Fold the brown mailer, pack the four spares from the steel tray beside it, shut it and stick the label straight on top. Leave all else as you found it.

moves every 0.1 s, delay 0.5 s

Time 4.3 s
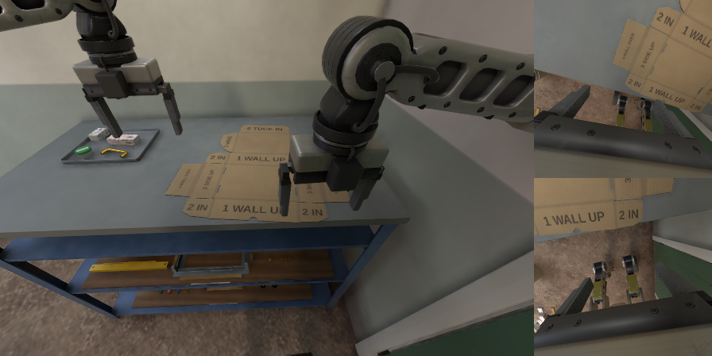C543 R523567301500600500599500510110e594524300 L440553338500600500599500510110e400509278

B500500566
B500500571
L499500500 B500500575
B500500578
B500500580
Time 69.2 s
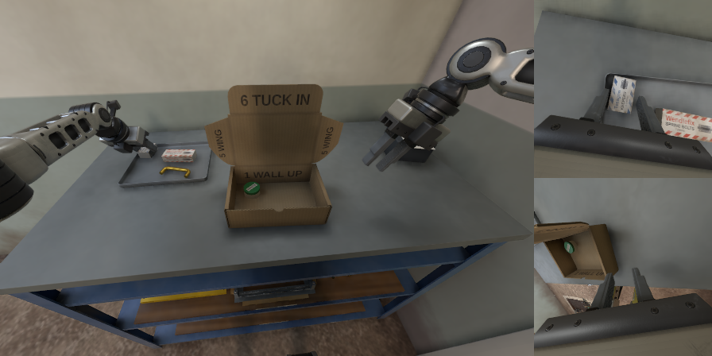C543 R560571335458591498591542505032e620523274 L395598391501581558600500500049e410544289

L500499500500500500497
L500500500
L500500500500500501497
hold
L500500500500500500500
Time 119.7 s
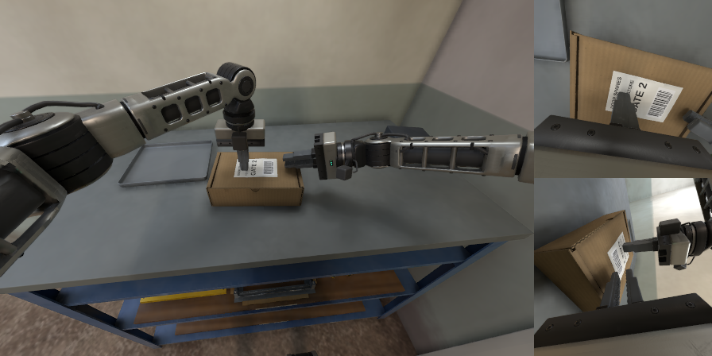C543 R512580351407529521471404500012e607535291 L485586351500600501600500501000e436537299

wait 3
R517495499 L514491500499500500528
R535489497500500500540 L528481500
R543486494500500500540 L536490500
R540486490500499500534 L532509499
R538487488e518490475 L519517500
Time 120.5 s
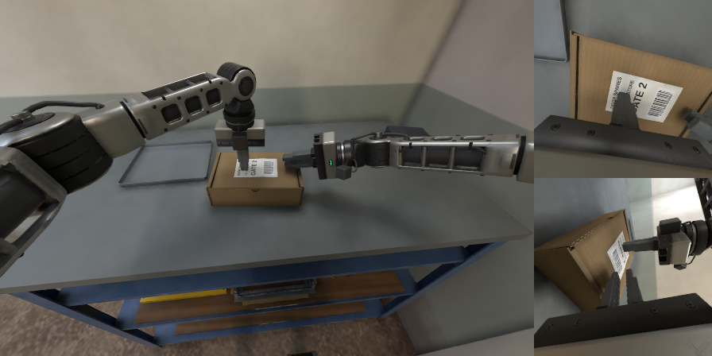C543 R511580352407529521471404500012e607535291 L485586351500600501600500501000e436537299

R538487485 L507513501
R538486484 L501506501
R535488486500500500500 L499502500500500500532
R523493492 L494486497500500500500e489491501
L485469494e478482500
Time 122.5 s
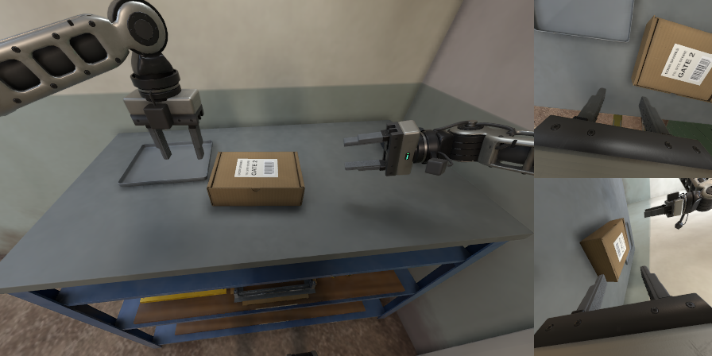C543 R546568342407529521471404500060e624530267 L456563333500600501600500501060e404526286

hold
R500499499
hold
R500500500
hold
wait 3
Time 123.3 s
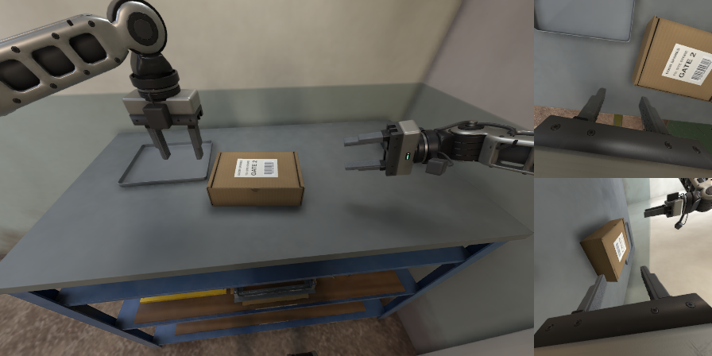C543 R546568342407529521471404500060e624530267 L456564333500600500600500501060e404526286

hold
hold
hold
hold
hold
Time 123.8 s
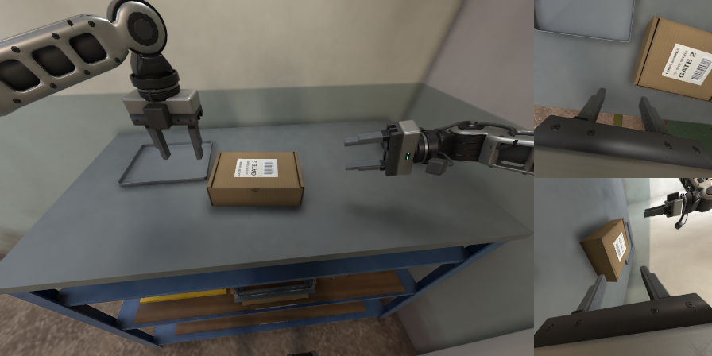C543 R546568342407529521471404500060e624530267 L456564333500600500600500501060e404526286

hold
hold
hold
hold
hold
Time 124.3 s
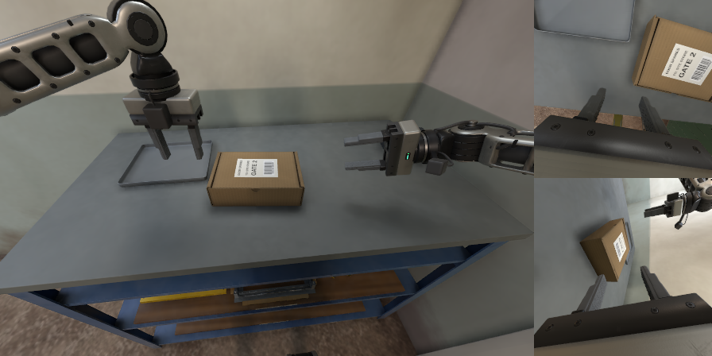C543 R546568342407529521471404500060e624530267 L456564333500600500600500501060e404526286

done
